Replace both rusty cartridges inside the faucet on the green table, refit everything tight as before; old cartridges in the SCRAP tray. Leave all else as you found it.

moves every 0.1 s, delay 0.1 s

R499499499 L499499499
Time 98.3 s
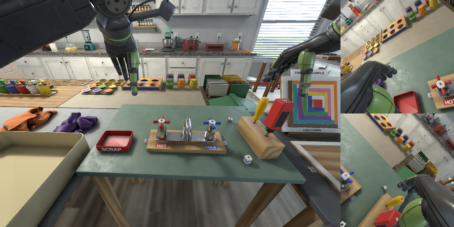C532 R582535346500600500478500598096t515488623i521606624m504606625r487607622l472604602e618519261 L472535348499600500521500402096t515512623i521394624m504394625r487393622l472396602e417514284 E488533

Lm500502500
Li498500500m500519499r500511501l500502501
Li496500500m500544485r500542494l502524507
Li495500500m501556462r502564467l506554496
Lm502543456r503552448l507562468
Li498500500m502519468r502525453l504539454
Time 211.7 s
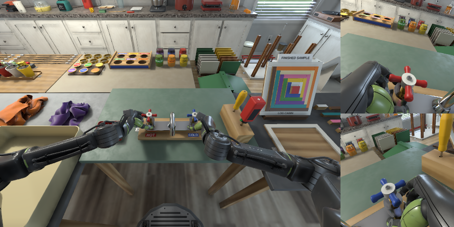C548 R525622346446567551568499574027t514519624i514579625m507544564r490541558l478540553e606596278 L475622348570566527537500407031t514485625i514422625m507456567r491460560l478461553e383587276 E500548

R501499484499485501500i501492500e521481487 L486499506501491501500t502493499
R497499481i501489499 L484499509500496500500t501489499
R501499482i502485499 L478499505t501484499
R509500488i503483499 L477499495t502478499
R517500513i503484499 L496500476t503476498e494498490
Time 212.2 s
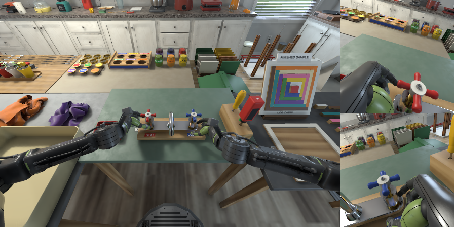C548 R527621339436567538550500586029t514519624i513582625m507544564r490541558l478540553e615588271 L468622350565567536549499413040t513495625i514424625m507456567r491460560l478461553e381588274 E500548

R523500537t500499500i501495499m500499502r500500501l501500501 L521501461t501493499m500500501r500500501l500500501e504510497
R512498536i500504501m500499505r500498503l501499504 L529500473t500505500i501500500m500500504r500500503l501501502
R495498521t501499500i499507501m500500506r500498503l500499504 L525499495t499508501m500500505r500500504l501501503
R487499508m500500506r500498503l500499502 L515499506m500500505r500500504
R485500501t506504501r500500502l500500502 L510499509i502507500l500500502
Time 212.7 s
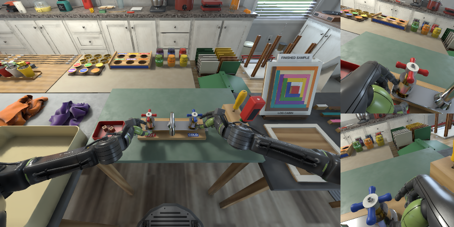C548 R533621351435567536549500587028t509514624i515572625m507543568r491539561l479539556e617584272 L474622340564567538551500414027t516479624i513419625m507456571r491460562l479461555e384592274 E500548

R484501502501501500500t509507501i500501500 L511499510i503512500
R486501503t510510501i500501500r500501501 L512499511i504514500r499500501l500500501
R487500493t509513500r500501501l500500501e492507507 L504499516i504516499l500500501
R488499480t507514499r500500501e495506502 L493499520i503516499l500500501
R496499478t504511499m500500501r500500502 L486498512i501511499
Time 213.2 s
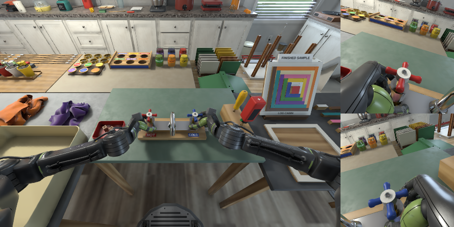C548 R526622349435567536549500587029t516515625i515575625m507543572r491540563l479539558e613588276 L477622346565566537550500414027t515482624i515423625m507456573r490460565l479461558e388593277 E500548

R503499482t499501500 L483498503i499499500
R502500482t496496501i500492500 L482499504t500493500i499494501
R498500480i501489500 L481499508t499489500i499493501
R502500481t497496500i501485500 L478499505t499485499
R509500487i503482499 L477499496t500479499
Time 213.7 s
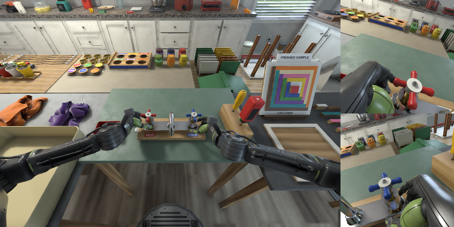C548 R526621341436567538550499586029t516520625i513586625m507543573r491540565l478539558e614588272 L470622350565566536549499413039t515496625i515426625m507456573r490460565l479461558e383590275 E500548

R517499513i502484498 L496500477t501477498e493497490
R523499536i501496499l500500501 L519500462t502491499l500500501e503508497
R511499535i500504501 L528499473t501503501r500500501
R495499521i499507501m499500501r499501501 L524499494t500507501m499500501
R487499508 L515499506
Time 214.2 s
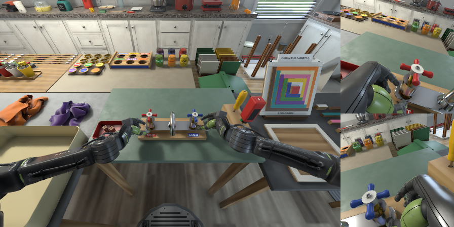C548 R534622349436567537549500587024t514518624i516570625m507543573r491540565l478539559e618584271 L473622339565566537550500413020t515476624i515425626m507456573r490460565l478461559e383591272 E500548

R485500501t506505500m500500501 L511500510i502506500
R484501502t510507501i500501500e490507511 L512500510i503511500
R485501504t511509501e489506512 L512500510i504514500
R486500493t510513500 L504500516i504516499
R488499480t508515499 L493499521i503517499
